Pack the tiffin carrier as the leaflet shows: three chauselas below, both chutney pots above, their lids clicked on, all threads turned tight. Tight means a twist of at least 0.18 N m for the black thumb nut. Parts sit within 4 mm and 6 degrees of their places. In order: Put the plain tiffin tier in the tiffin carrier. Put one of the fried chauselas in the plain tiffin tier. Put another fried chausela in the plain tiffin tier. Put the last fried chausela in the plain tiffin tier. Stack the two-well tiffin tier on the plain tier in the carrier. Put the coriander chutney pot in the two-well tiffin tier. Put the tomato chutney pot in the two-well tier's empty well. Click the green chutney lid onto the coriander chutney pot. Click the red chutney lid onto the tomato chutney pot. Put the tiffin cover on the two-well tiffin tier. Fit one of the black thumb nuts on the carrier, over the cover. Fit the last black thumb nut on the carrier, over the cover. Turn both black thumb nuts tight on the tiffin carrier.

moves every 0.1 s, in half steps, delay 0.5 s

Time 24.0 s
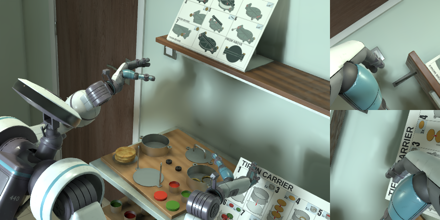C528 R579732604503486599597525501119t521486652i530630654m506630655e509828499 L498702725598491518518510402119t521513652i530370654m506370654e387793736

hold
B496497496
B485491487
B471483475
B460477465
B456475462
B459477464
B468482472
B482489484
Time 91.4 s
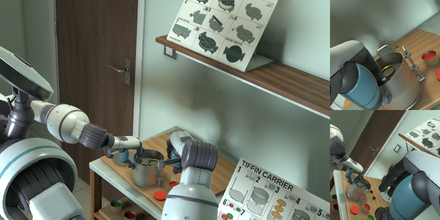C528 R525711569494591542488458590033t522531653i534584654m509585654e514756450 L490778660527595518424532443007t519456653i525432655m506427654e367744711

Li501500500
L500498500
hold
L500496500
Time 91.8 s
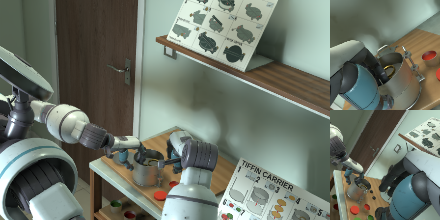C528 R525711569494591542488458590033t522531653i534584654m509585654e514755450 L490778660527595518424532443025t521465653i529420654m506419654e367744711

L498484499
L495472497
L493468495
L495472497
L498484499
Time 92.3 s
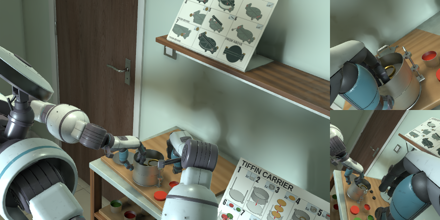C528 R525711569494591542488458590033t522531653i534584654m509585654e514755450 L490777660527595518424532443025t521465653i530420654m506419654e367744711

L500496500
L500500500
hold
hold
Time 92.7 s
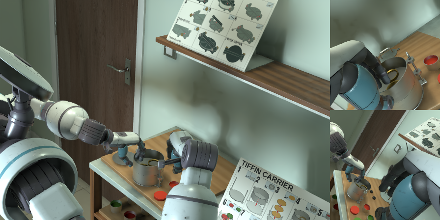C528 R525711569494591542488458590033t522531653i534584654m509585654e514756450 L489772659527595518424532443025t521465653i530420654m506419654e368742711

Lt500505501i500493502m500505498
Lt500520503i498478503m501519483
Lt500534502i494462501m502527460
Lt501538499i494461497m502521452
Lt501527497i494474495m501504463
Lt500517496m501500481
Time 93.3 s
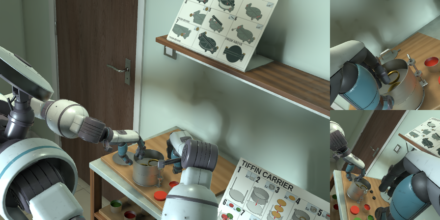C528 R525711569494591542488458590033t522531653i534584654m509585654e514756450 L489770659527595518424532443025t521465653i530419654m506419654e368742712

Lm500501493
Lm500500495
hold
L508498496502502501500t500492501i500504501m500499498
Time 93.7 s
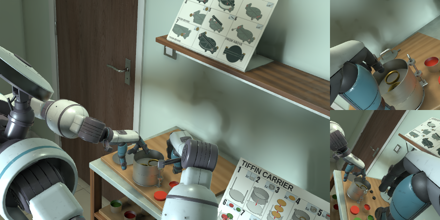C528 R525711569494591542488458590033t522531653i534584654m509585654e514756450 L489770659527595518424532443069t522502655i524377655m508448608e368742712

L524492487504510505500t500488501i500507501e529488501
L541488477509518509500t500486501i500509500e548480502
L554484469512526511500t500488500i500507499e562478500
L561484465514530512500t500489500i500506498e568480497
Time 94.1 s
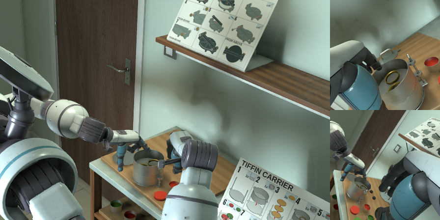C528 R525711569494591542488458590033t522531653i534584654m509585654e514756450 L489770659527595518424532443083t521513652i522373653m508446594e368742712

L563486464514530512500t500489500i500506499e569478495
L563488463512530511500t500489500i500508500e567476491
L563490464512530511500t500495500i500510500e567476489
L563494464514530512500t500496500i500506500e568476487
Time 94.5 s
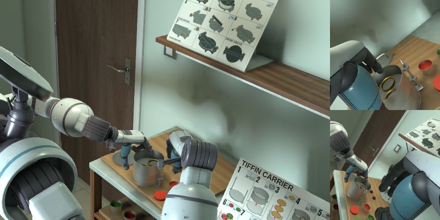C528 R525711569494591542488458590033t522531653i534584654m509585654e514755450 L495769655524595520418531453065t521500653i522384656m508446593e374739712

L563500464514530512500t500497500i500505500e568476484
L563504464512530511500t500501500i500501500e564476482
L561510465512530511500t500495500i500507500m500500499
L560516467512530511500t500499500i500501500m501500500
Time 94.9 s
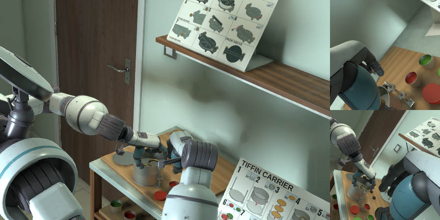C528 R525711569494591542488458590033t522531653i534584654m509585654e514755450 L509766648520595525407526476047t521487653i522393654m508446593e390735711

L559522466514530512500t500497500i500503500
L558528467514528512500t500500501i499500500
L558532467512528511500i500501500m499500500e556486473
L547538475509524509500m499500500e543492477
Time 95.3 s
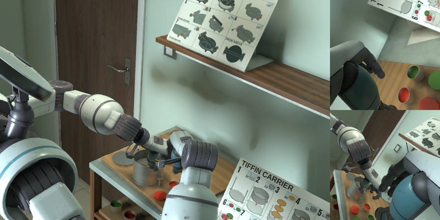C528 R525711569494591542488458590033t522531653i534584654m509585654e514755450 L522766640517594531402518500042t522485653i522399654m508446593e405729707

L529540486507516505500e523506485
L512532496502508501500t500500499
hold
L499502502
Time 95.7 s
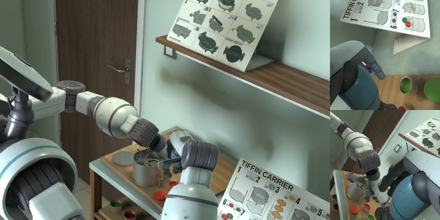C528 R525711569494591542488458590033t522531653i534584654m509585654e514755450 L535772633516592537403507523038t521482653i521402654m509446593e418726702

L500500500500500500500
hold
L502510501
L501528506
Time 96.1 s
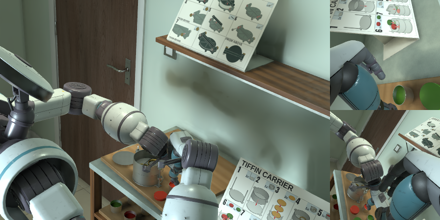C528 R525711569494591542488458590033t522531653i534584654m509585654e514755450 L541779630516591539406502533038t521482653i522402654m508446593e425726698

L500540507
L501542506
L504536505t500496500i500503500e497514498
L502532504t500493500i500507500
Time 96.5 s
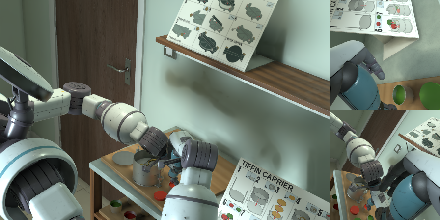C528 R525711569494591542488458590033t522531653i534584654m509585654e514755450 L541779630516591539406503533038t521482653i522402654m508446593e425727698

L500522503t500490500i500510500
L499512502t500499500i500501500
Lt500496500i500504500m500500498
Lt501493499i501507499m500501496
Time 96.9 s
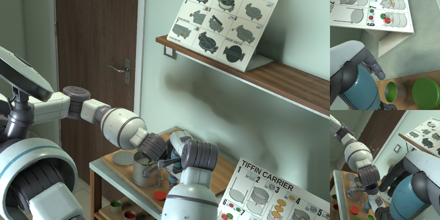C528 R525711569494591542488458590033t522531653i534584654m509585654e514756450 L541787631516591539406502533038t521482653i522402654m508446593e424731697

Lt501491499i501509499
Lt500501500i499500500m500500502
Lt500498500i500503500m500499502
Lt500494499i501507499m500499498
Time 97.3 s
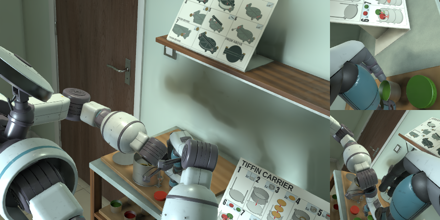C528 R525711569494591542488458590033t522531653i534584654m509585654e514756450 L542791632516591539406503533028t521476653i522408655m508446593e423733697

Lt500492499i501509499m500500496
Lm500500496
Lt500490499i501509499m500500496
L500488500i501509498m500500496
L498464503502502501500m500500496
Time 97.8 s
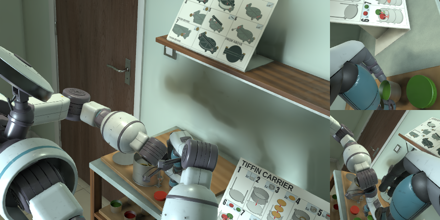C528 R525711569494591542488458590033t522531653i534584654m509585654e514755450 L542791632516591539406503533024t522474653i522411655m508446591e423733697

L490438510500506500500
L479420522500514500500t501490498m500500496e470444532
L470408535500520500500e455432539
L466402542500522500500e444432541
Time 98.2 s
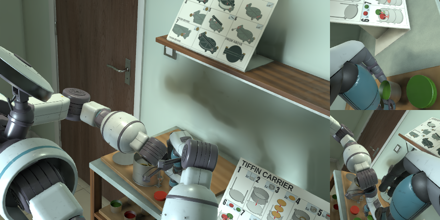C528 R525711569494591542488458590033t522531653i534584654m509585654e514755450 L542791632516591539406503533023t521473653i522412655m508446586e423733697

L462406544499522502500m500498498e439436538
L458412549499524502500e430440536
L451430559499524502500e419452535
L440464575499524502500e399474536
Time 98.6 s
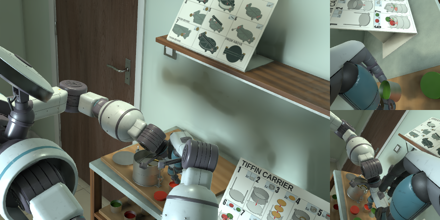C528 R525711569494591542488458590033t522531653i534584654m509585654e514756450 L539777635519590538409502540023t521473653i522413654m508446581e420726701

L431498583497524500500e389494532
L430520585497524500500e392506524
L435540581499522502500e400516517
L442550574499520502500e414518510
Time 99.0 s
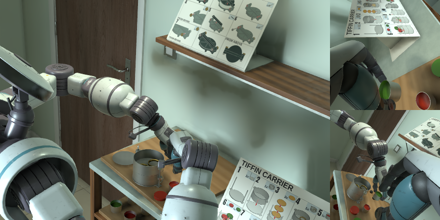C528 R525711569494590542488457590033t522531653i534584654m509585654e513756450 L530757645526590535417502556024t521472653i522412654m508444578e406712709

L457558553499516502500e438522505
L478558528e470522501
L493542510502504501500
L499520502
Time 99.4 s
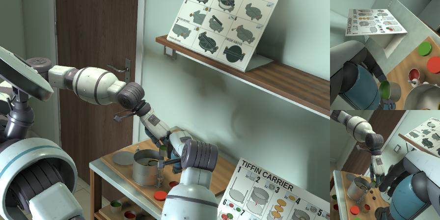C528 R525711569494590542488457590033t522531653i534584654m509585654e513756450 L516757662532590529428503570024t521472653i522412654m508444578e384709716

hold
L498500499499498502500
hold
L500500500500500500500
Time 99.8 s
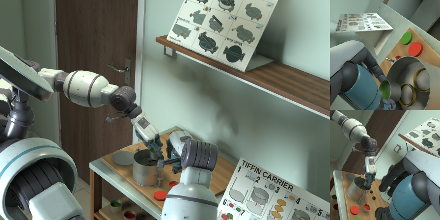C528 R525711569494591542488458590033t522531653i534584654m509585654e514756450 L508769672534591525435503576024t521473653i522412654m508444578e370714717

L500506500
L500516500
L499522502502500501500
L499522502
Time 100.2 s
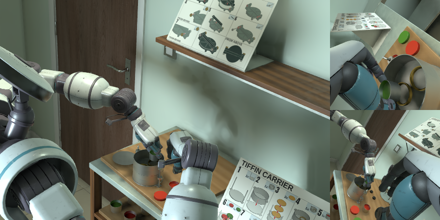C528 R525711569494591542488458590033t522531653i534584654m509585654e514755450 L508770672533591525435502576024t521472653i522412654m508444578e370715717

L500520500
L501518498
L500512500t501495499i501505499
Lt500501500i500501500
